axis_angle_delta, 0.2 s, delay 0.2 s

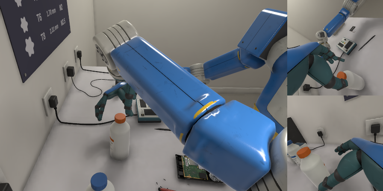R 605 -183 868, -14 84 -52, 99 17 0, 96, tips 15 -9 124, 21 103 125, 4 104 125. L 560 -90 986, 0 0 -100, 19 98 0, 62, tips 15 -8 124, 21 -85 126, 4 -85 126. Camera 588 354 1286, -12 -84 -53, -99 10 8

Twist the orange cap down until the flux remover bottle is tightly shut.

done
